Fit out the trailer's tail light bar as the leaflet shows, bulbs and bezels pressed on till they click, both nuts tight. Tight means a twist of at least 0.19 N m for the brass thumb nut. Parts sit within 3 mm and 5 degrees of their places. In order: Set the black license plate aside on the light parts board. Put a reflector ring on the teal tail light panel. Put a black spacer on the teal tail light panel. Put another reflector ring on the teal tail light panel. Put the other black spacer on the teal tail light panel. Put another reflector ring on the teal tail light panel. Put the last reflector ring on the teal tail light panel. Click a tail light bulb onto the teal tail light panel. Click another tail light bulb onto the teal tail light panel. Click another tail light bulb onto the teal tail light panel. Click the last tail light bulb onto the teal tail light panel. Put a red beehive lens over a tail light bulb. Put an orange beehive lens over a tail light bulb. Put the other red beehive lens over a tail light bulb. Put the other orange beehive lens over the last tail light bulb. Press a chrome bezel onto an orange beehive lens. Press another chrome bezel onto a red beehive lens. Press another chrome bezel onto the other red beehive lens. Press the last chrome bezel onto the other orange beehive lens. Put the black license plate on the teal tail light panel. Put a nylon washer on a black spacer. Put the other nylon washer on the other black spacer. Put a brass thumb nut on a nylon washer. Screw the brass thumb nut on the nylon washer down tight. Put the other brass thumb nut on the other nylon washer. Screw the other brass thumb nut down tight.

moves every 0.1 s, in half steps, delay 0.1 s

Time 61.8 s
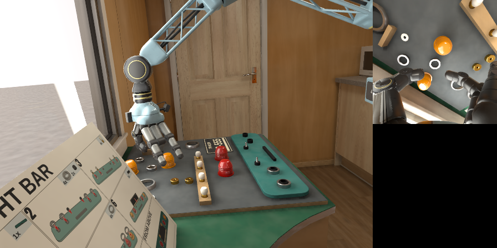C515 R463577456501600500564499423045t500465658i530625657m500533660r470621661e560443457

R501504499
hold
R500500500
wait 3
R501510499
R500524497
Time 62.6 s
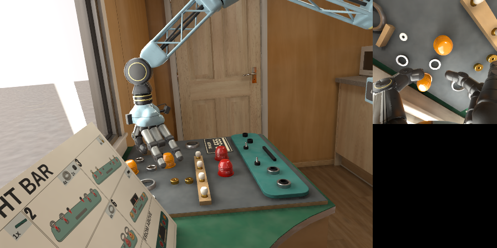C515 R463578455500600500564500423045t500465658i530625657m500533660r470621661e559444457

R500540497
R499546499
R500544500
R500536500m500499500r500504496
R500522500t500503500m500495500
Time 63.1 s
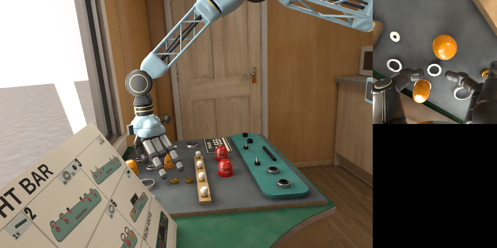C515 R463588455501600500564499423045t500465658i530625657m500533660r470621661e556450457

R501514499t500507500m500492500
Rt500510500m500489500
Rt500512500m500488500
Rt500501500m500499500
Rt500499499i500497503m500497498r500503497
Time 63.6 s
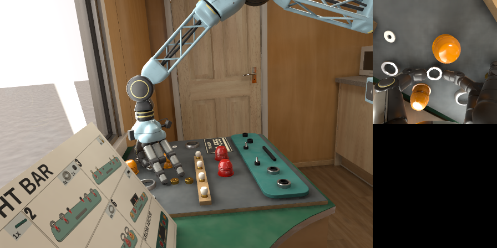C515 R463591455500600500564500423031t500471659i530625657m500525661r470620661e556452457

Rt500499498i500493506r500499500
Ri500493506r500497502
Rt500503499i500493506m500495498r500497503
Ri500493505r500497502
R500502503501500501500
